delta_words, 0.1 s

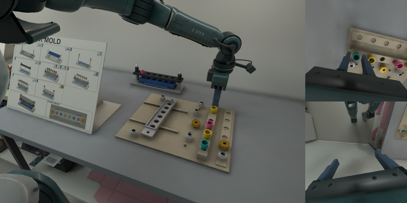R 61 -68 -117, 0 100 0, 8 0 100, 110. L 233 368 580, 0 100 0, -40 0 -92, 33. Base. Camera 425, 0 54 84, 100 0 0

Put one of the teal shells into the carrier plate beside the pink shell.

L right 0 close 15 B500500500
